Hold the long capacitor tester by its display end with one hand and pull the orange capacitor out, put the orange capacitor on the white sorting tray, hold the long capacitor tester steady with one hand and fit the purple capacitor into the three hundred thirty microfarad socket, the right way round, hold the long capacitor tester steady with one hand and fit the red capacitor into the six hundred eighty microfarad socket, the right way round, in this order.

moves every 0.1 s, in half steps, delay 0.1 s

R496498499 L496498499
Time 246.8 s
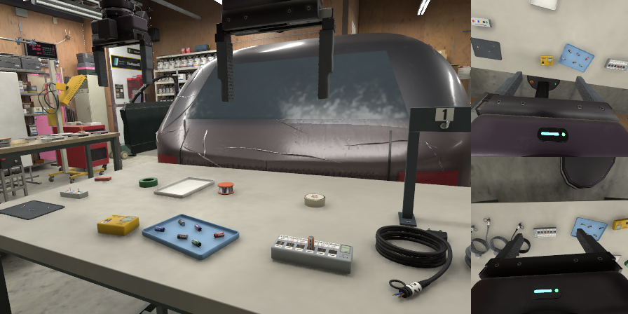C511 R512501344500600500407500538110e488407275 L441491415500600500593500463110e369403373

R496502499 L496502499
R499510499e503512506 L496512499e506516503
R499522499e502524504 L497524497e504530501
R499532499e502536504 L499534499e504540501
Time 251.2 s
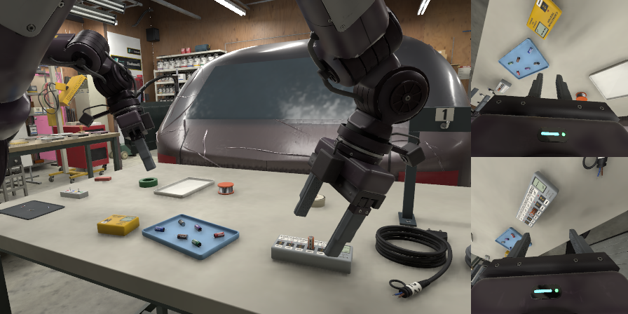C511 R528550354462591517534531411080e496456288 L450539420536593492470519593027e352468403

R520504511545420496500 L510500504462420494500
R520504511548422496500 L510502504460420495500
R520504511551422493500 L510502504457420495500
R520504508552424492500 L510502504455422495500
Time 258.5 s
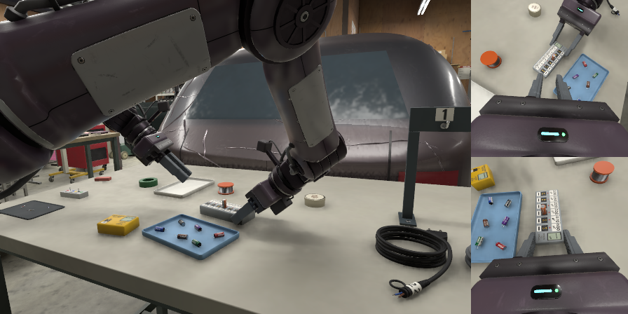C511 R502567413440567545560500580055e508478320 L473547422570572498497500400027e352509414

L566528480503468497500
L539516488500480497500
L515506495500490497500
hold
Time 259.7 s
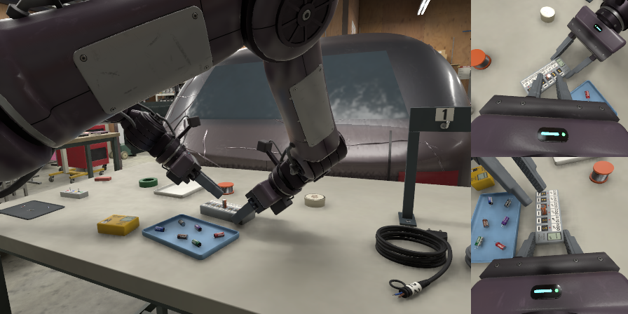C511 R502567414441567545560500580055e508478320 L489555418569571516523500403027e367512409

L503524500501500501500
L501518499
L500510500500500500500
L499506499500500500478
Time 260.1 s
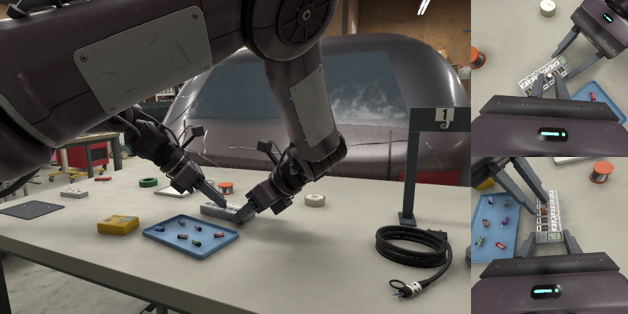C511 R502567414440567545560500580055e508478320 L491560419569571516523501403023e368515409

hold
hold
hold
L497498497
L497496497
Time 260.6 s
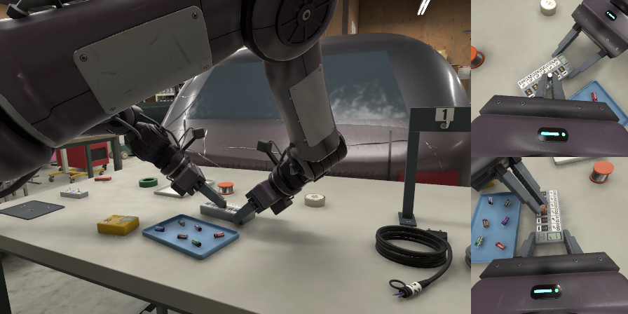C511 R502567414440567545560500580055e508478320 L491561419569571516523501403009e368515409

L497490497
L497484497
L499474499
L499466499
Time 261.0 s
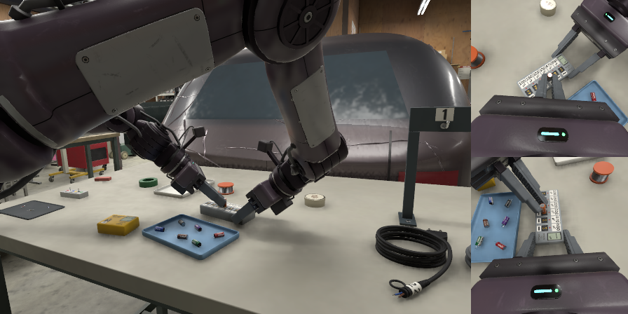C511 R502567414440566545559500580055e508478320 L491560419568572516523501403009e368515409

L496468499
L496480499
L497488500
hold
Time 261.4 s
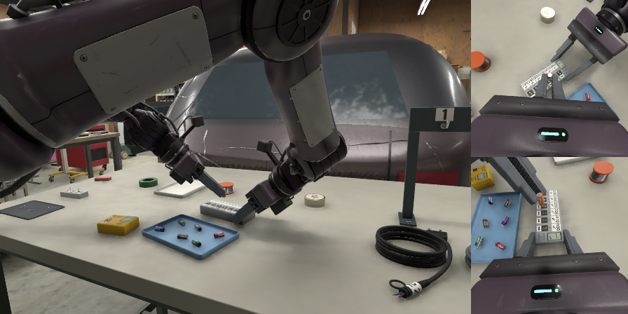C511 R502567414441567545560500580055e508478320 L491554418569571516522500403009e369512409

L497496500
hold
hold
L496492502503504500500
L492484509510512501500
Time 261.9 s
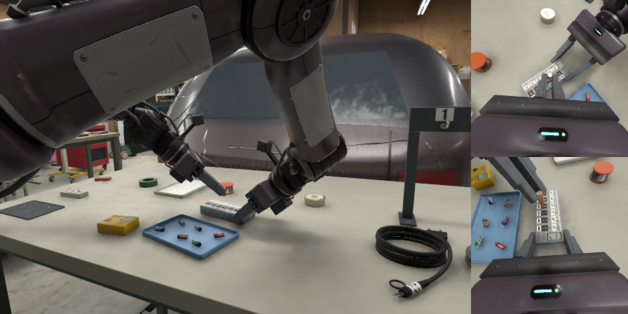C511 R502567414441567545560500580055e508478320 L491553419568571516522500403009e369512409

L481478520526528505500
L471476533541542509500e475456509
L464480546551554510500
L460486550558564512500
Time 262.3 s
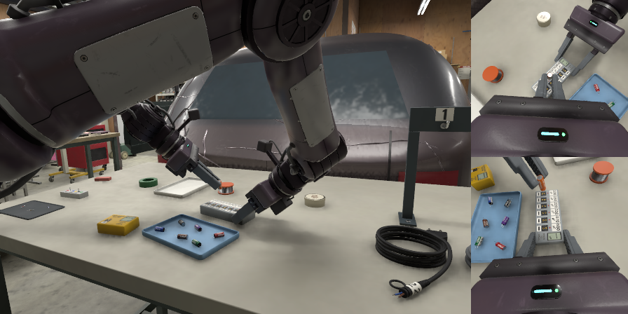C511 R502567414441567545560500580055e508478320 L487550423569571516502519402009e365506410

L460494550561566511500
L460498550564566511500
L459502552564566511500
L459504552562566510500
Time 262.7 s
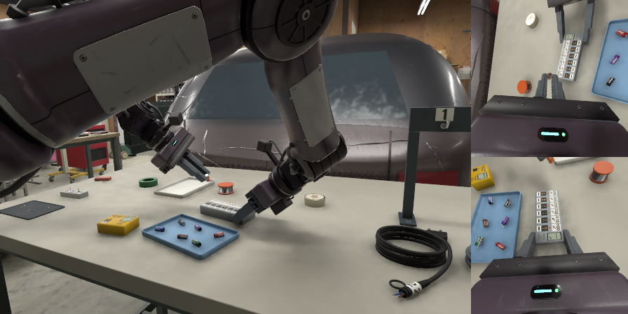C511 R502567414441567545560500580055e508478320 L479548434569571514456557431009e357498412

L459504552562566510500
L459504552562566510500e480468498
L459504552562566510500
L459506552562566510500
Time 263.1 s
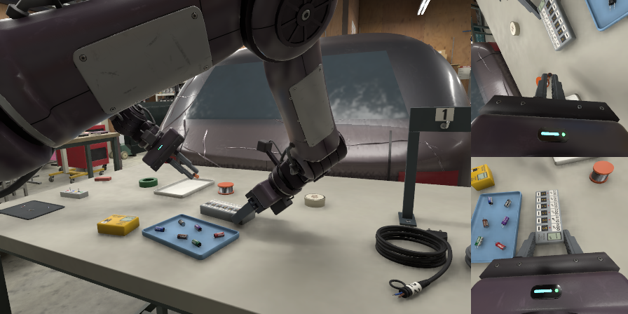C511 R502567414441567545560500580055e508478320 L470549446570571513430571492009e350492412

L459508549562566510500
L459508552564566509500
L460510550564566509500
L460514550564566509500
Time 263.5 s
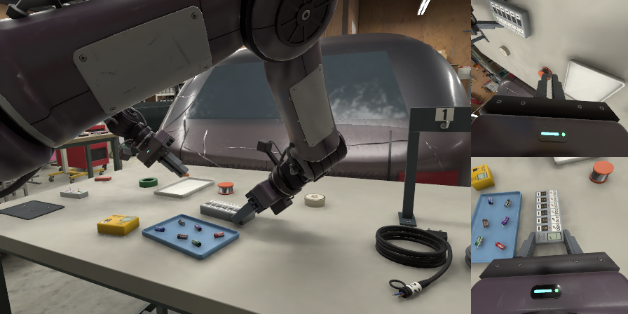C511 R502567414441567545560500580055e508478320 L462551457570571511438552558009e347487412

L461520549561564509500
L463524545555558506500e503518506
L472522532543544505500e499526507
L481516520527528504500
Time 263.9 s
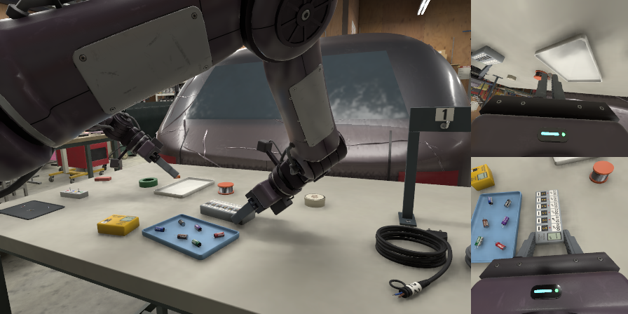C511 R502567414441567545560500580055e508478320 L453555468570571510473513596009e346486412

L490506507513514501500
hold
L499500499
L499500499
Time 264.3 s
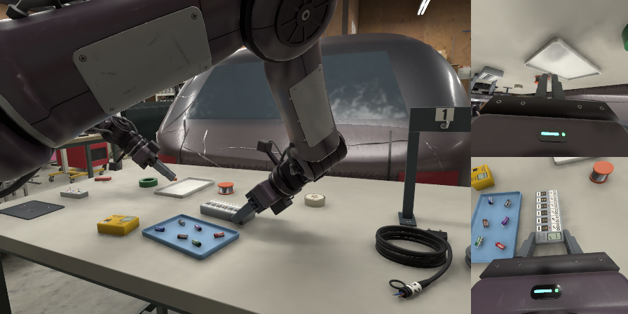C511 R502567414441567545560500580055e508478320 L451558471570571510486500599009e346488412

hold
hold
L499506501
L500514503
L503524503
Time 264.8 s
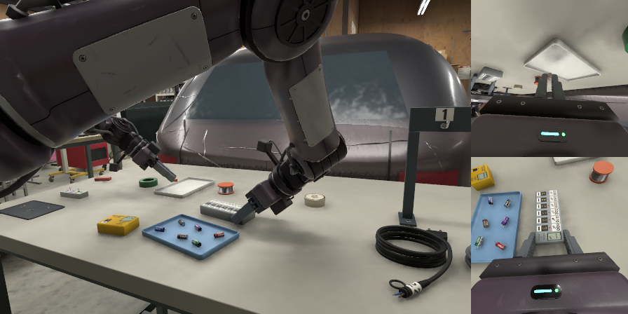C511 R502567414441567545560500580055e508478320 L451559471570571510486500599009e346488412

L506530506
L503530506
L500522503
L497512500
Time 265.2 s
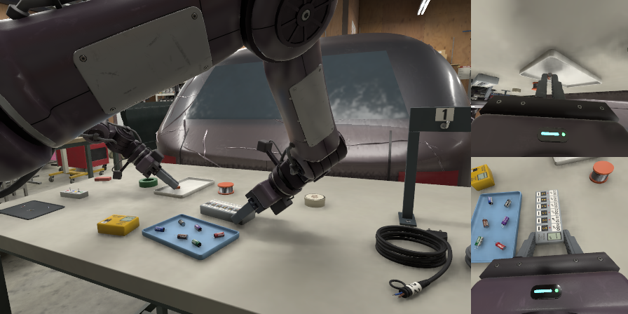C511 R502567414441567545560500580055e508478320 L453565472570571510486500599009e349493413

L497504497500500500513
hold
hold
hold
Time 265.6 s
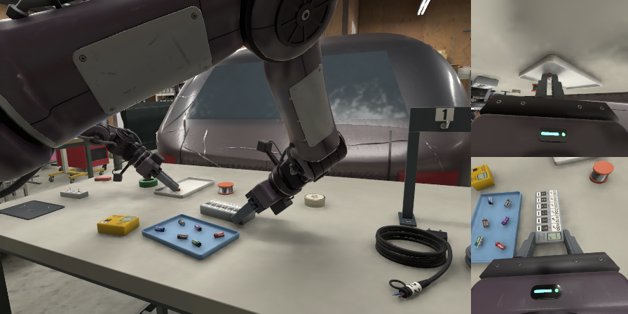C511 R502567414441567545560500580055e508478320 L453567472570571510486500599014e349494413

hold
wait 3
L497490500
L499480499
L500466494501502501500
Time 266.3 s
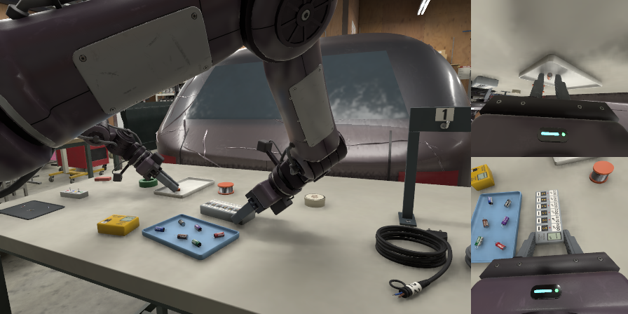C511 R502567414441567545560500580055e508478320 L453566472570571509486501599022e349493413

L502456483501506501504
L510454457502518504500
L520456433502530507500
L529468409500540508500
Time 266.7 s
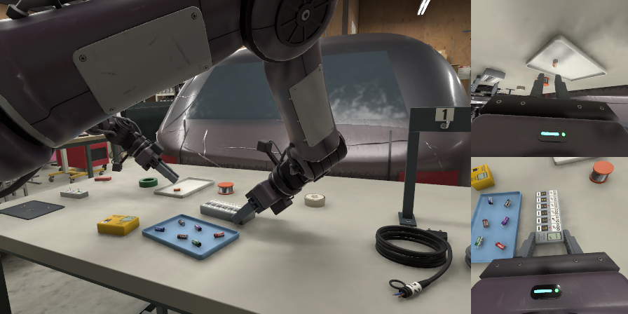C511 R502567414441567545560500580055e508478320 L454558468569572506493499600022e349488412

L533480396500546508500
L536490385500552506500
L537496383500554503500
L536502385499552501500
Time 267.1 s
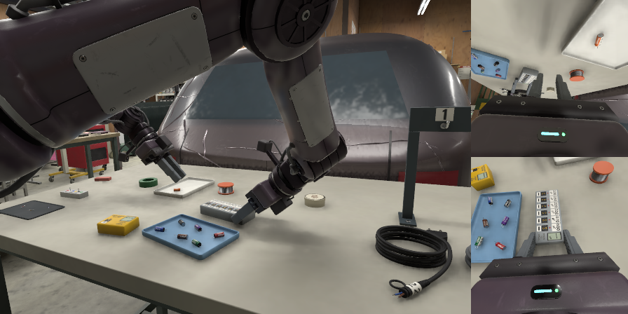C511 R502567414441567545560500580055e508478320 L462553446563576483526499596026e355482409

L534504386497552500500
L534506386496552499500
L533512388493550496500
L530520396493546493500
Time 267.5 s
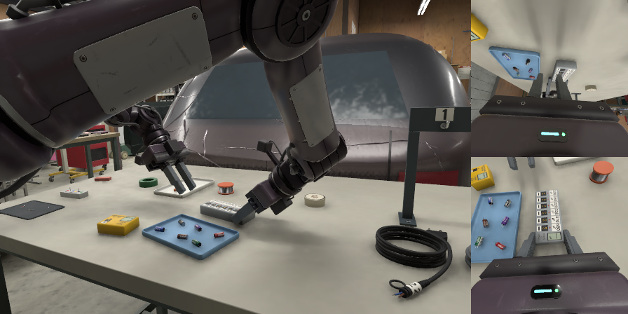C511 R502567414441567545560500580055e508478320 L471554421551576459562501578026e366483405

L525526408494542492500
L517522433496530493500
L510516460497518497500
L502508483499508499500
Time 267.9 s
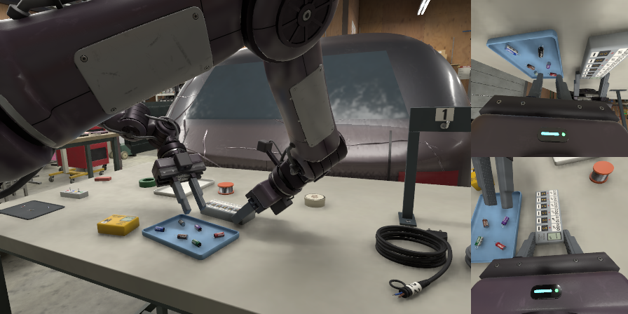C511 R502567414440567545560500580055e508478320 L477559402539571442583500556026e376489402

L498502493
hold
hold
hold
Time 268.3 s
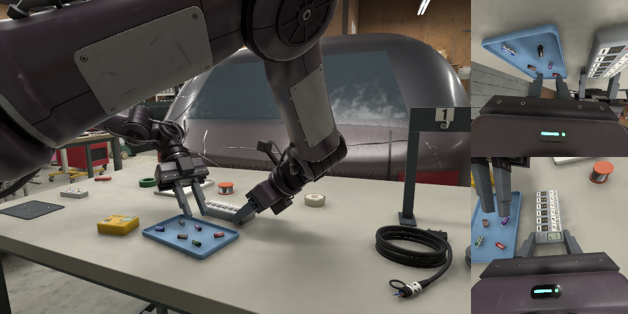C511 R502567414441567545560500580055e508478320 L478560400538571440585500553026e378490401

L499500499500500500474
L500502500
L503506497
L506508497500502500500
L506510497
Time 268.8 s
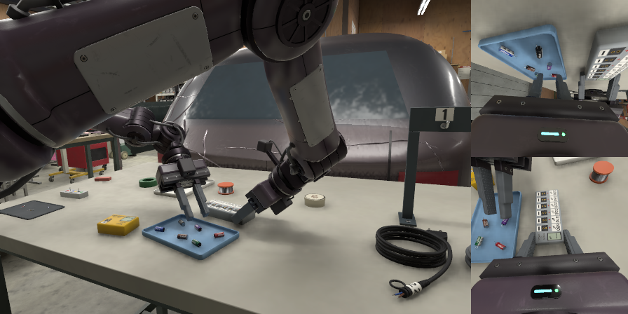C511 R502567414441567545560500580055e508478320 L479562400537571440585500553026e378491401

L506510497
L501510499
L499510499
L496506499
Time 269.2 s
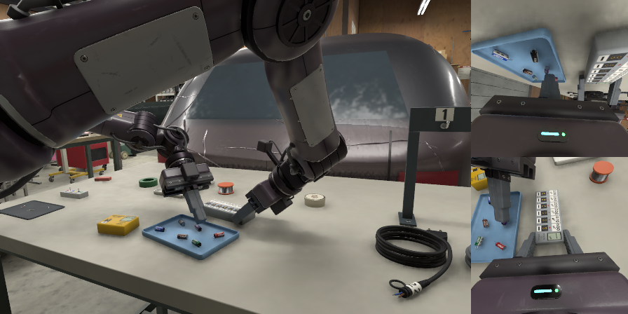C511 R502567414441567545560500580055e508478320 L480564399537571440585500552000e381493400

L493502496
L489500495
L486502492
L484502490
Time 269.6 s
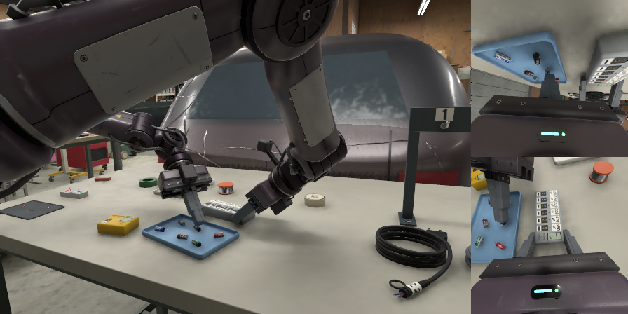C511 R502567414441567545560500580055e508478320 L479565399537571440585500552000e380493401

L483502489
L483502489
L483502489
L484502490
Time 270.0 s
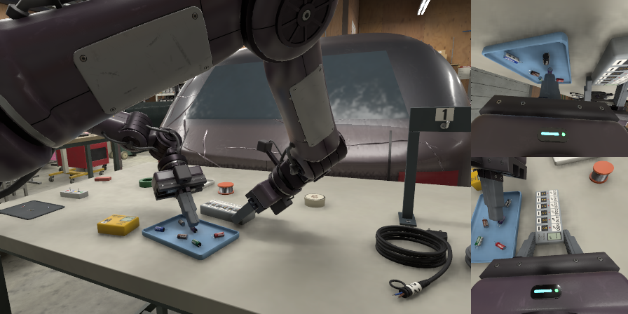C511 R502567414441567545560500580055e508478320 L476565397537571440585500552000e377491402

L487502493
L490500496
L493498496
L497494500
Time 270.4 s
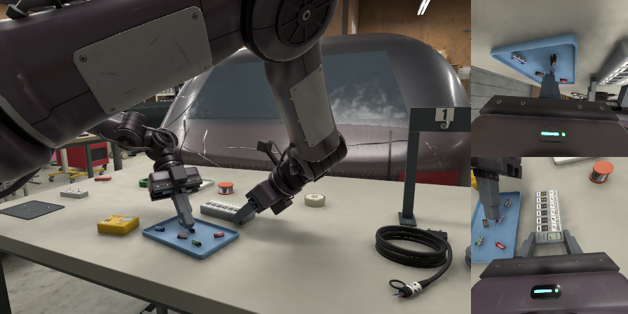C511 R502567414441567545560500580055e508478320 L474565396537571440585500552000e375489403

L500490503500500500524
L502490504
L500492506
L499496507
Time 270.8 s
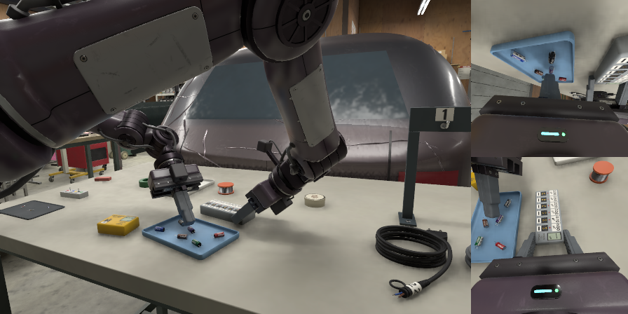C511 R502567414441567545560500580055e508478320 L475563397537571440585500552000e375489403

L497498506
hold
hold
hold
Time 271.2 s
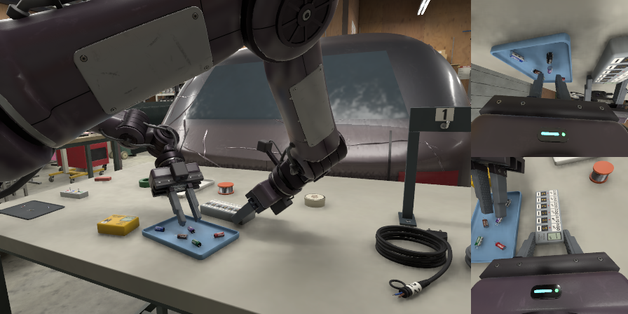C511 R502567414441567545560500580055e508478320 L475563398537571440585500552024e375489403

L497502500500500500496
L497506500
L497512497500498500500
L497516497
L496514499
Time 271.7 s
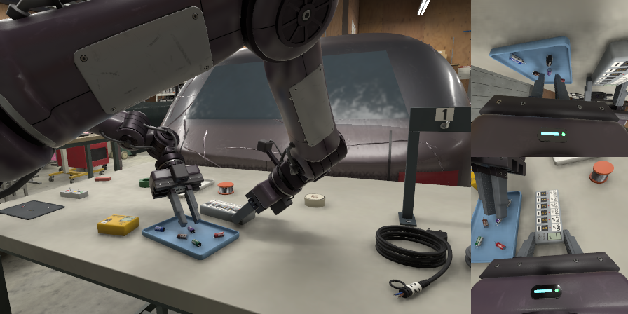C511 R502567414441567545560500580055e508478320 L475565398537571440585500553020e375490403

L499508499500498500480
hold
hold
hold
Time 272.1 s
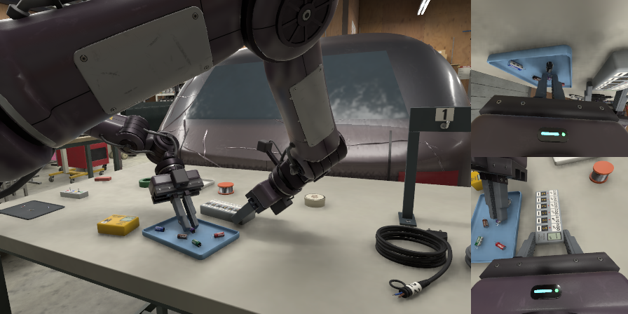C511 R502567414441567545560500580055e508478320 L475567398538571440584500554009e375491403

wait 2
L496490499
L496480499
L497466500500498500500
L499454499497494503500
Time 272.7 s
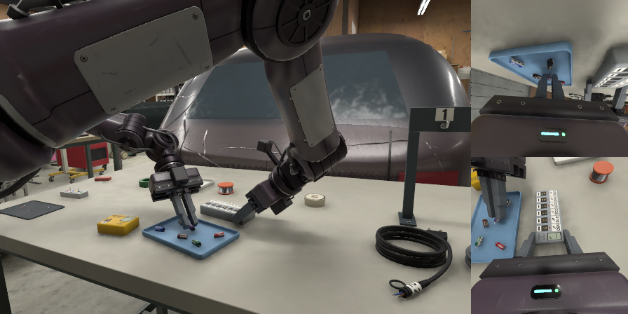C511 R502567414441567545560500580055e508478320 L475565398538571440584500554009e375490403

L502450504492480514500
L504454510485464524500
L510464513478450534500
L510474515474438542500
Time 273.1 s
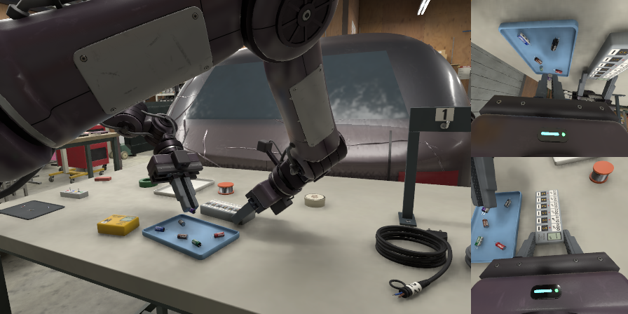C511 R502567414441567545560500580055e508478320 L476555399540571442575512566009e373485403

L512482514470432543500
L512484517468432542500
L512488517468432542500
L512490517468432542500
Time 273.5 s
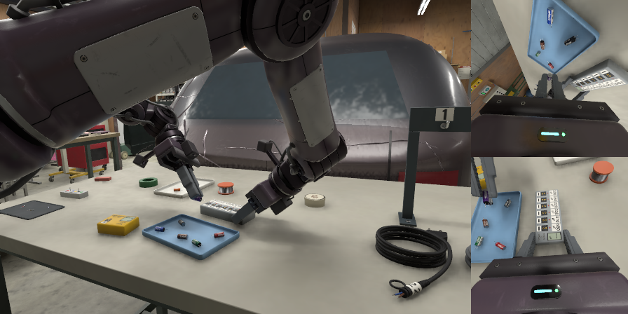C511 R502567414441567545560500580055e508478320 L479551403545571446527547584009e372487403

L512492517467432540500
L510494515464430538500
L512494514463430536500
L512492517463430536500
